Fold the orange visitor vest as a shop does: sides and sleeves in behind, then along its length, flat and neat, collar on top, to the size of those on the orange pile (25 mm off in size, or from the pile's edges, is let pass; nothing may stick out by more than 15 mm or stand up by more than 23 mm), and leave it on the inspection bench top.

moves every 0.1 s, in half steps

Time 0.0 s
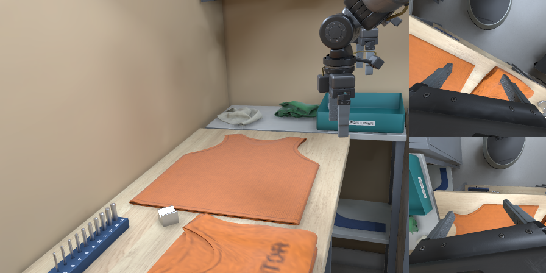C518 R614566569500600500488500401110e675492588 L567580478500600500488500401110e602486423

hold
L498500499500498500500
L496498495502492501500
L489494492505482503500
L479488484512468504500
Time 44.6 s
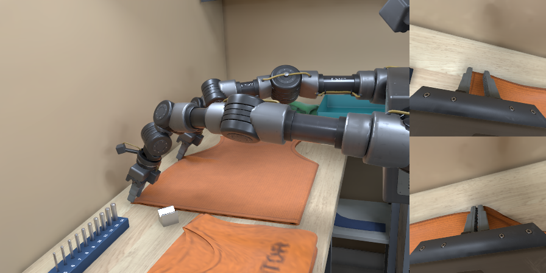C518 R462640605454587518537500593004e556576587 L432641532456588517537500593025e514572485

hold
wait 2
L499506502500500500492
hold
hold
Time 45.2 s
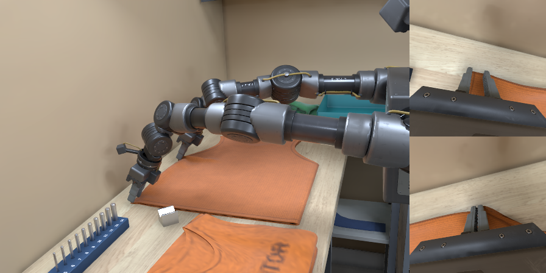C518 R462640605454587518537500593004e556576587 L432641532456588518537500593020e514572485

L499506502498500499490
hold
L502506501501500498509
hold
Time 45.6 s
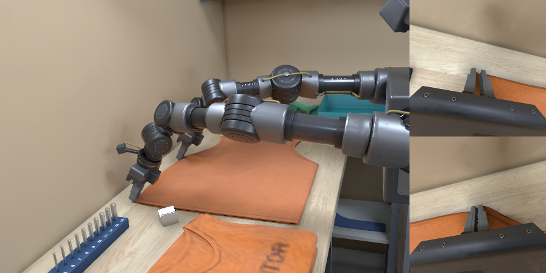C518 R462641605454587518537500593004e556576587 L432641532456588517537500593010e514573486

L500506500
hold
hold
L499506502498500499493
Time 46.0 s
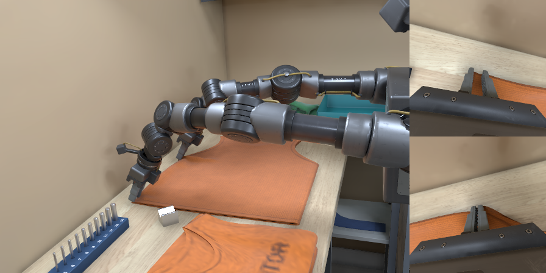C518 R462640605454587518537500593004e556576587 L432641532456588518537499593019e514572485

hold
L500506504500500500490
L502506505500500500495
L502506505
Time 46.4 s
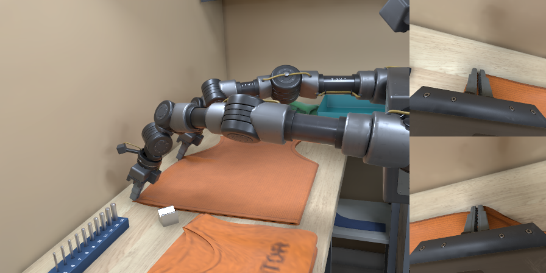C518 R462640605454587518537500593004e556576587 L432641533456588518537500593005e514573486

L503506504500500500503
L501506503
hold
L499506502499500497495
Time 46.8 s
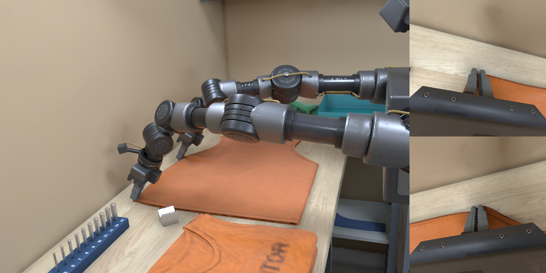C518 R462640605454587518537500593004e556576587 L432641533456588518537500593007e514572486

hold
L501506503
hold
hold
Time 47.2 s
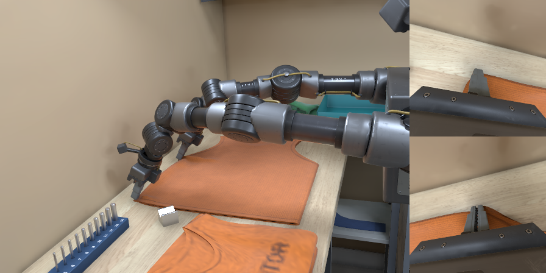C518 R462640605454587518537500593004e556576587 L432641533456588517537500593000e514573487

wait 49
L500504500500500500513
L500504500500500500524
hold
hold
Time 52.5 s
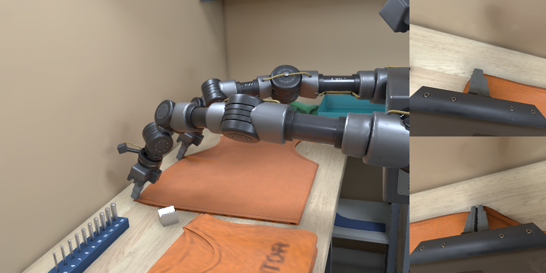C518 R462641605454587518537500593004e556576587 L432641533456588517537500593000e514573486

hold
hold
L500504500
L500504500500500500513
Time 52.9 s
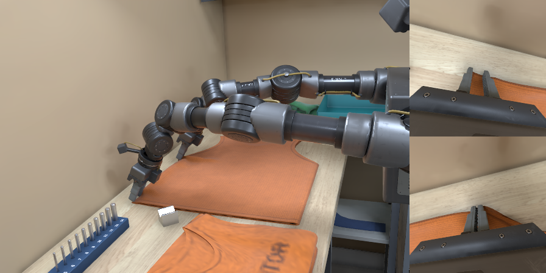C518 R462641605454587518537500593004e556576587 L432641533456588517537500593023e514573486

hold
hold
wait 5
L501506498
hold
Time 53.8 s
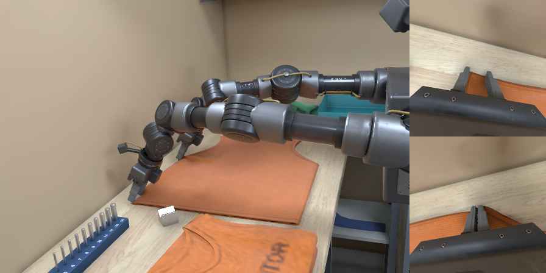C518 R462641605454587518537500593004e556576587 L432641533456588518537500593036e514572486

hold
hold
L500506500499500497492
L499506502499500497490
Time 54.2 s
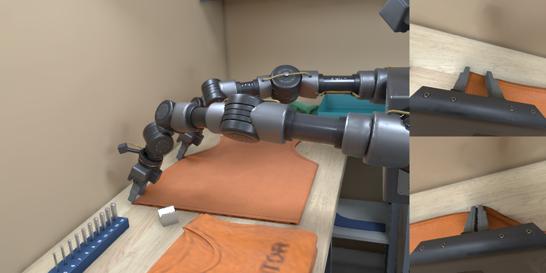C518 R462640605454587518537500593004e556576587 L432641533456588517537500593036e514572486

L501506503
L503504504
L502504505
L502506505
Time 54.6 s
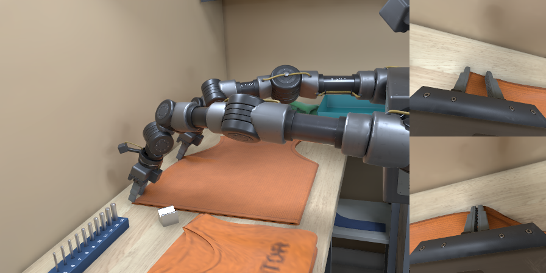C518 R462641605454587518537500593004e556576587 L433641534456588517537500593028e514573487

L502506508500500500490
L503506506500500500490
L502504508500502500490
L502504505500500500492
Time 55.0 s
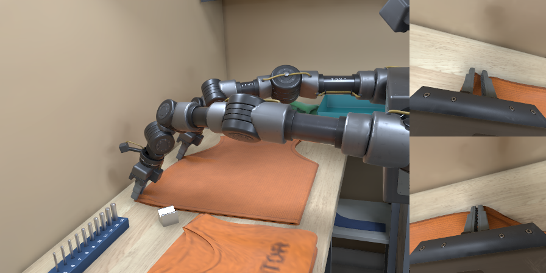C518 R462640605454587518537500593004e556576587 L433641535456588517537500593009e515573487

L502506505500500500492
hold
hold
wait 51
R500500500502500501500 L502500501
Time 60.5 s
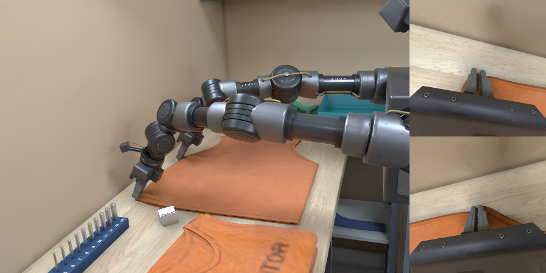C518 R462640605454587518537500593004e556576587 L433641535456588517537500593008e515573488

R502496501501500503500 L503492499502500501500
R503492499501500503500 L503488499503500504500
R505488498502500505500 L504484497502500505500
R506484497502500505500 L506484497503500506500
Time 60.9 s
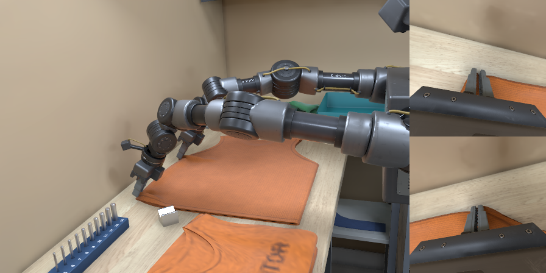C518 R463639605451585520537500593004e558573591 L434639535454587518537500593008e513570484

R508482498502500508500 L508482498503500506500
R508482498502500508500 L509482496504500509500
R509482496502500508500 L511480497503500511500
R511480497503500511500 L512480495504500514500
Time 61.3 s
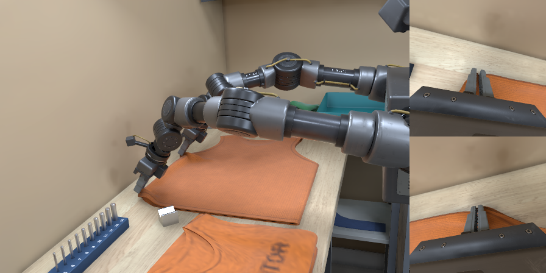C518 R464635604447582521537500593004e560567599 L436636534448583520537500593008e512566476

R515478494505500512500 L514478496506500515500
R517476493506500515500 L517476493507500517500
R520474493507500517500 L520476493508500518500
R521478491507500520500 L521478491509500521500e496482448
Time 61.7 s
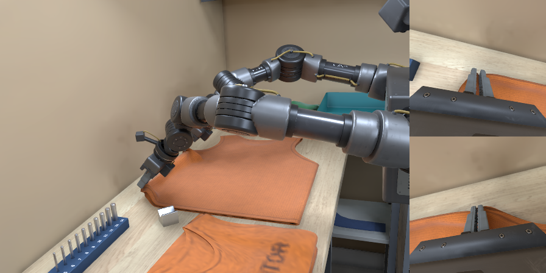C518 R467631603439575525537500593004e564562607 L439631533439575524537500593008e511562466

R524482490509500521500 L521482491509500521500e499484452
R524488490508500523500 L525490491508502523500e499490456
R528494490508500523500 L526494489510500524500
R531496489508500523500 L531496489510500524500
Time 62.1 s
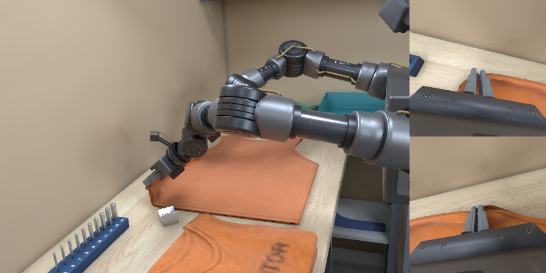C518 R472629601428563529537500593003e568560614 L444629531428563529537500593008e510560457

R533496486508500523500e509494516 L532496488508500523500
R532498488507500520500e507490508 L532498488507500520500
R530500487508500515500e503496504 L529502488506500515500
R529508488506500510500 L527508487506500510500
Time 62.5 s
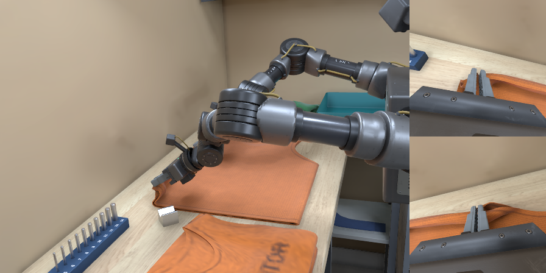C518 R479628598421552532537500593003e570558617 L450629529421552531537500593008e510560451

R526514489503500506500 L526512489502500508500
R525518491502500505500 L525516491502500505500
R525518491502500505500 L525516491502500505500
R524518490 L524516490502500501500
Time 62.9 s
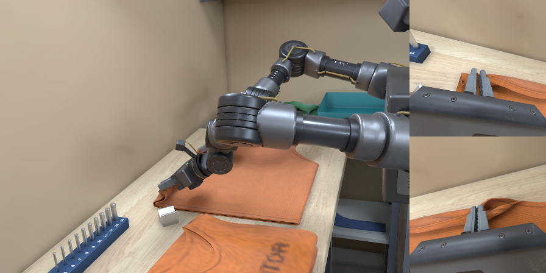C518 R484632596419549532537501593003e570560618 L455632527419548532537500593008e509562449

R521516491 L523516492
R520516493499500497500 L517516493499500497500
R519516494500500496500 L517516493
R516514495498500495500 L515514494497500496500
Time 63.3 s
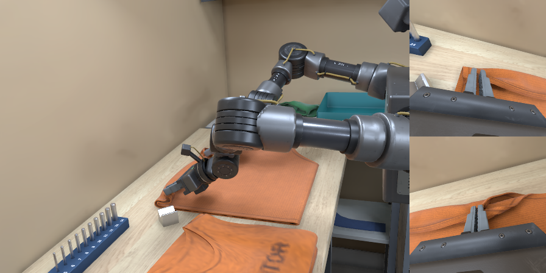C518 R487635595419550532537500593003e569562618 L458635525419550532537500593008e509564448

R515514494498500495500 L515512494497500496500
R512512495498500495500 L514512496498500495500
R511510497 L511510497498500495500
R506506497499500497500 L506506497
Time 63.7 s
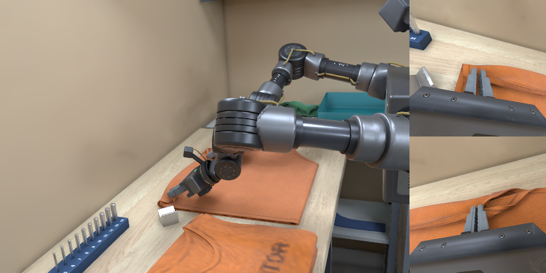C518 R490637594421552531537500593003e569563618 L460637524421553532537500593008e509564448

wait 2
L500502500
hold
R500502500500500500510 L500502500500500500505
R502504501500500500506 L500504500
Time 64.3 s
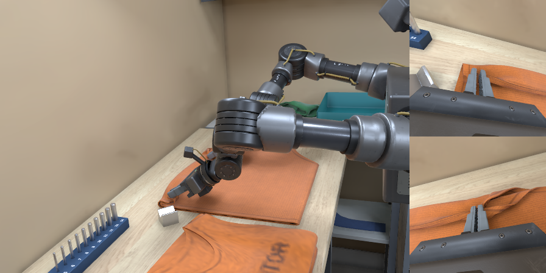C518 R490637594421553531537500593005e569563617 L461637524421553532537500593008e509564448

R502504501499500497512 L499506497498500499508
R504504502 L500506496
R504504505499500497512 L499504493499500497506
R506506506 L499506493
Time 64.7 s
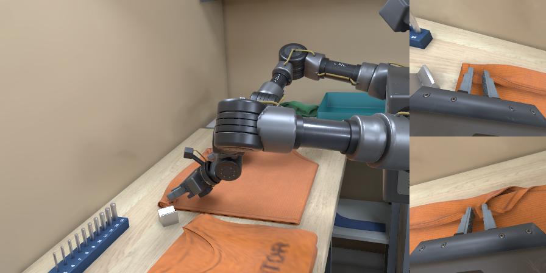C518 R491638595422554531537500593022e569563618 L461637524422553532537500593021e509564447

R505506503499500497507 L499506493499498497507
R505506503 L500508491
R505506503499500497507 L500506491497500496507
R506504506499500497500 L499506490
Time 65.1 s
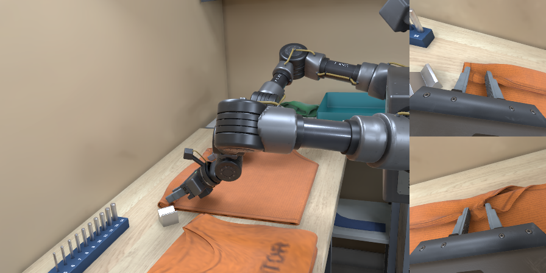C518 R492638595422554531537500593035e570563619 L461638522422554531537500593034e509564447

R505504503499500497507 L499506493498500495507
R507504504 L499506493
R506504501499500497500 L500504496
R504504502 L500504496
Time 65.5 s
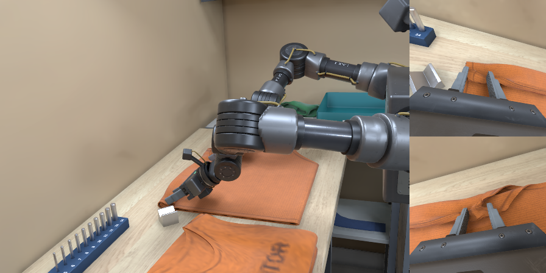C518 R493638596422555531537501593042e571563620 L461638521423556531537500593041e509564445

hold
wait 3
R503504499 L501504498
R505504498500500496500 L506504497
R511506497e500492496 L509504496e503490504
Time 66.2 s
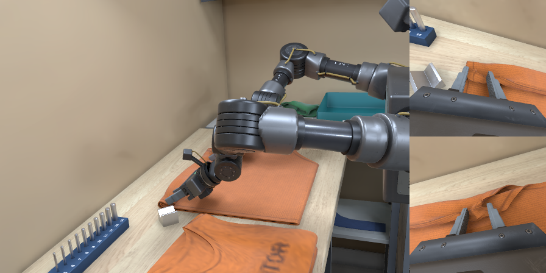C518 R493638596423555531537501593042e571563620 L461638521423556531537500593041e509564445

R514506496 L512504495497500496500e503490504
R515506494499498497500 L515504494
R517506493 L517504493
R518504492498500495500 L517504493
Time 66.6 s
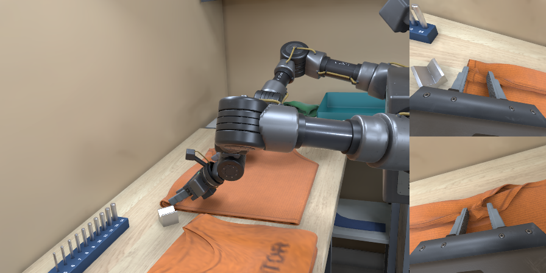C518 R495638595423556530537501593042e571561620 L464638520423557530537500593041e509563445

R521504491 L518504492497500496500
R522504489 L521504491
R524504490500500496500 L524502490497500496500
R524502490498500495500 L523500492497502496500
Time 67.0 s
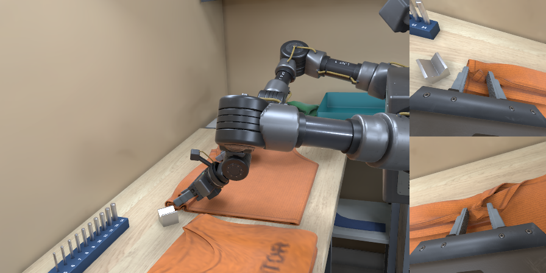C518 R499638593424558530537501593042e571560619 L468638518424558530537500593041e510562445

R523500492499500493500 L521498491498502495500
R523496492499500493500 L521494491497500494500
R521492491499500493500 L520492493497500494500
R518486492498500492500 L517486493497500494500
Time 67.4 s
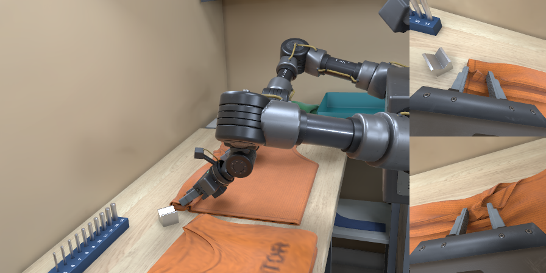C518 R503637592426561530538500593042e571558618 L472637517427561529537500593041e510559444

R515484494498498492500 L515482494497500494500
R512478495497500494500 L512478495497500494500
R512478495497500494500 L511478497497500494500
R509476496497500494500 L508476498497500494500
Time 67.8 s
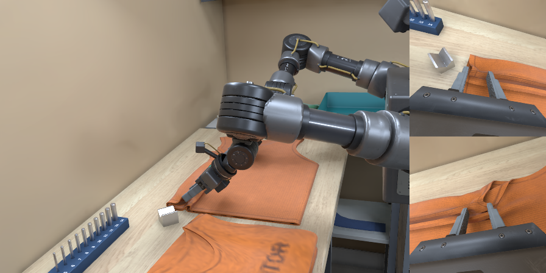C518 R506633591429565528537500593042e573554619 L474633516429565528537500593041e512555444

R506480497498500495500 L508480498498500495500
R504486500 L505486498
R503496499499500497500 L503496499499500497500
L500500500
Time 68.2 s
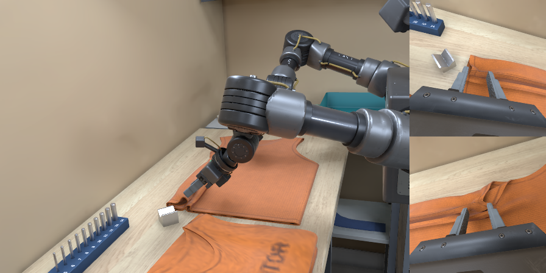C518 R507631590431567528537500593042e574552619 L475631515431567528537500593041e512553443

hold
hold
R500496500e500492496 L500498500e502490505
R500490500e500484496 L500490500e502484505
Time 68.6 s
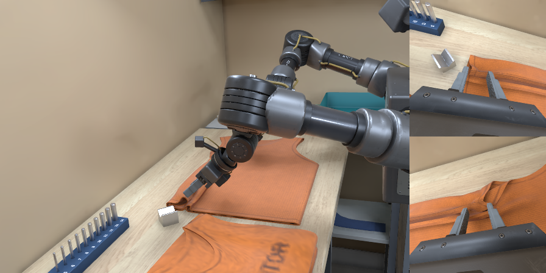C518 R507631590431567527537500593042e574551619 L475631515431567528537500593041e513552443

R500478500e499474497 L500478500e501476503
R502468501e500468500 L500466500e500468500
R502456501e500458500 L501456498e500458500
R500448500e502450501 L503448499e502450501
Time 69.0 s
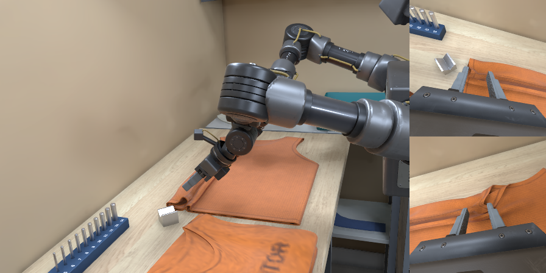C518 R507625590431567527537500593042e574545619 L475625515431567528537500593041e513546444

R500442500e503446499 L502442501e503446499
R500446500e503450499 L500448500e502450501
R502452501e500454500 L500452500e500454500
R500452500e500454500 L500452500e500454500
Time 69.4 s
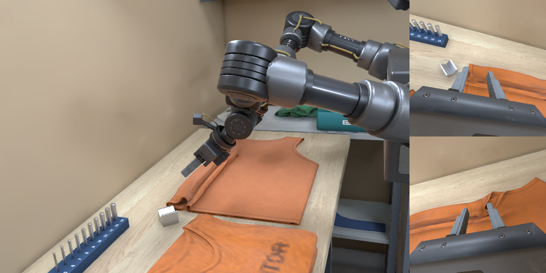C518 R507614590431567527537500593042e574535619 L475614515431567528537500593041e513536443

R500454500e498454499 L500454500e500454500
R500454500e498454499 L500454500e500454500
R501454498e498454499 L501454498e499454502
R501452498e500452500 L500450500e499452502
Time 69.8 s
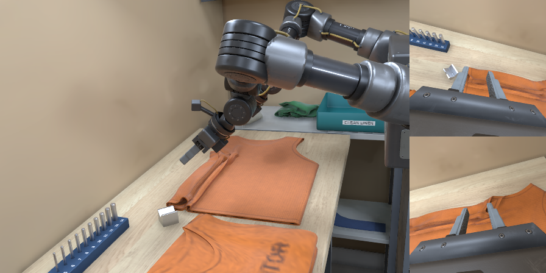C518 R507605590431567527537500593042e574526619 L475605515431567528537500593041e513527443

R500452500e500450500 L500450500e499452502
R500448500e500448500 L502448501e502450501
R500452500e500452500 L502452501e499452502
R500450500e500452500 L500452500e499452502
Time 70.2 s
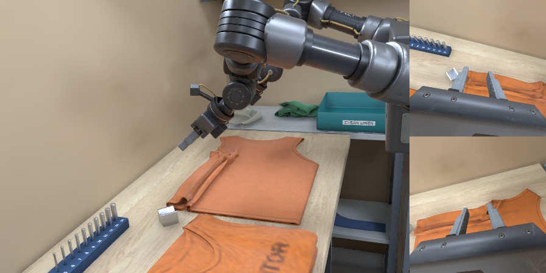C518 R507595590431567527537500593042e574516619 L475595515431567528537500593041e513517443

R502452501e500452500 L500452500e499452502
R500450500e500450500 L500450500e500450500
R502450501e500450500 L500450500e500450500
R500450500e500450500 L500450500e500450500
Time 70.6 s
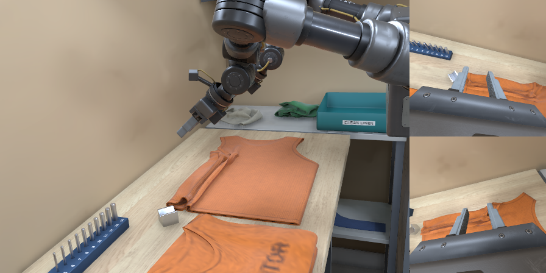C518 R507586590431567527537500593042e574506619 L475586515431567528537500593041e513507443

R500452500e498452499 L500454500e499452502
R500462500e496458498 L501460498e498458504
R500472500e496468498 L500472500e496468503
R500484500 L500484500e498482504
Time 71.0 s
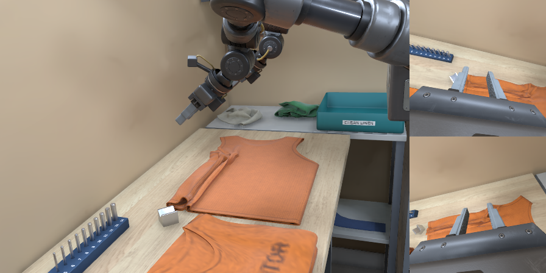C518 R507578590431567527537500593042e574498619 L475578515431567528537500593041e513499444

hold
hold
hold
hold
hold
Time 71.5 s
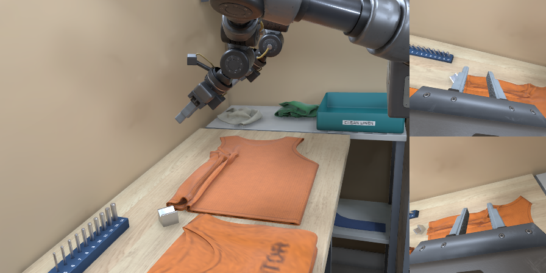C518 R507577590431567527537500593042e574497619 L475577515431567527537500593041e513498444

R512508495499500497500 L512508495499500497500
R524520490498500495500 L524520490498500495500
R535532485498500492500 L537532486498500492500
R541538483496500491500 L543536484496500491500
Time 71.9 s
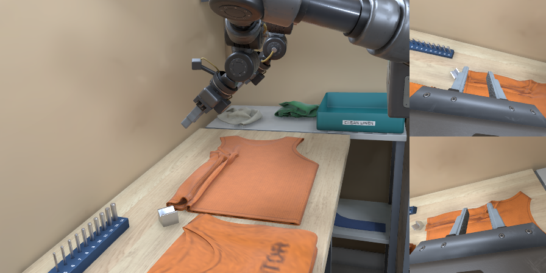C518 R512581588434570527537500593042e573498618 L480581513434570527537500593041e512499444

R547544480495500488500e489498478 L549544481495500488500
R553548478496500486500e487490473 L554548479495500488500
R559552475494500485500e486498472 L561554476494500485500
R564558473494500485500 L566556474494500485500
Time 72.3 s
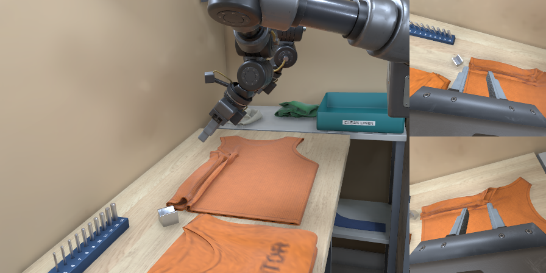C518 R522591584440576524537500593042e571498614 L491591509440576524537500593041e511502446

R569562474493500483500 L570562472493500483500
R570564472493500483500 L573564474493500483500
R573566469492500482500 L574566472492500482500e493526530
R576568468493500483497 L577566471492500482497e493530535
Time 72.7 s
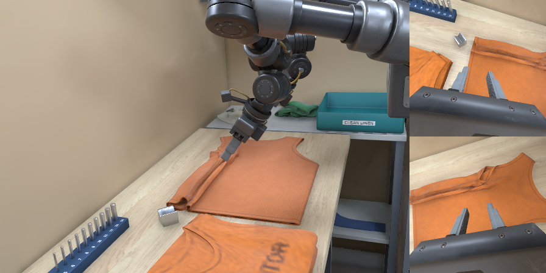C518 R536604578449584520537500593042e567505610 L505603503449584520537500593041e510507451

R578568469494500481500 L578568469493500480497e493538535
R576566468494500481500 L581568469494500481500
R574566468493500480500 L578568469493500483500
R573566469492500482500 L576566468492500482500
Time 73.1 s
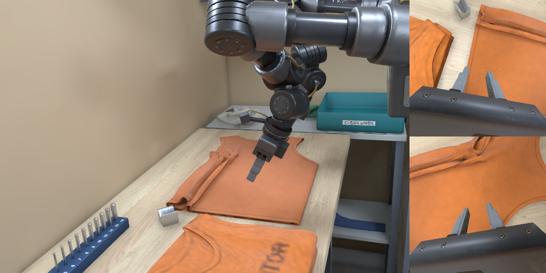C518 R551617572460590516537500593039e562515605 L520617497459590517537500593038e508516457

R569562474493500483500 L572562473493500483500
R568558475493500483500e487550477 L569558474493498483500
R564554473494500485500 L565554476494500485500
R559550475494500485500 L561550476494500485500
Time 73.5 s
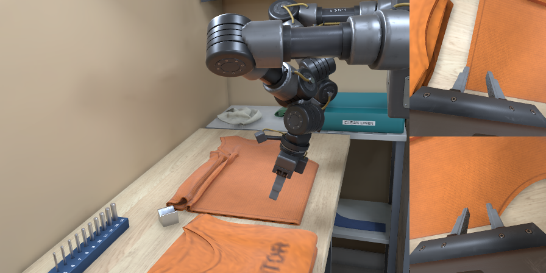C518 R563628567469594512537500593039e559525601 L533628492469594512537500593038e507527463

R551546477495500488500 L554546479495500488500
R545540484497500489500 L548540483495500488500
R540534485496500491500 L540534485496500491500
R532526488498500492500 L532526488498500492500e504528502
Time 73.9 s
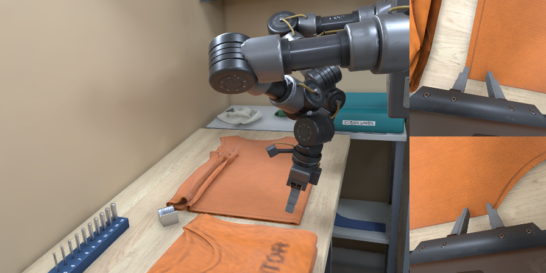C518 R572636563476597510537500593039e559534598 L542636489476597509537500593038e508536465

R518516492498500495500 L521516491e502514505
R509506496 L508506498e501504503
hold
hold
hold
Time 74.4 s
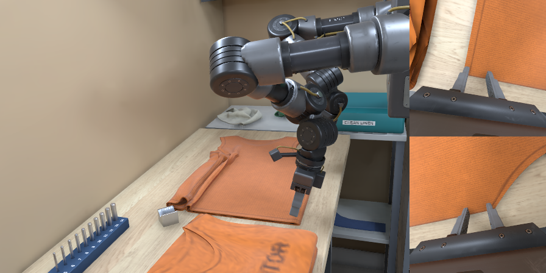C518 R574637563478597509537500593039e559537597 L544637488477597509537500593038e508538466

R500502500 L500502500
R500504500 L501504498
R502508501 L501508498
R502512501 L503510499
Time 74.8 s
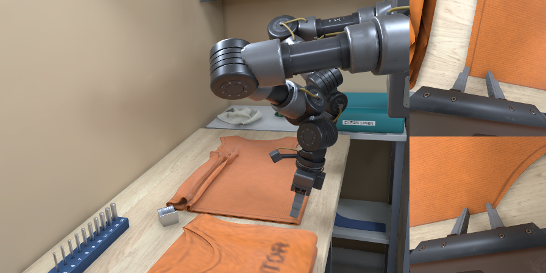C518 R574638563477597509537500593039e559538598 L544638488477597509537500593038e508539465

R504514502 L503514499
R504514502 L503514499e504526488
R504514502 L504514497e502530483
R503514499 L504514497e502528483
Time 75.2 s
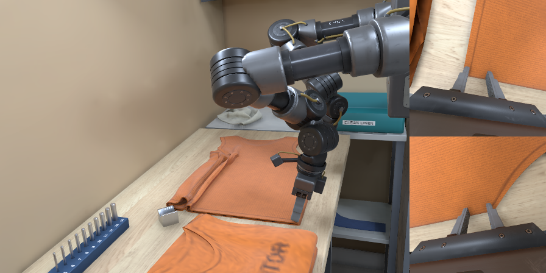C518 R574641563478597509537500593039e559541598 L545641488477597509537500593038e508544463

R503510499 L503510499e501520489
R503506499 L502506501e501514494
R502504501 L502504501
hold
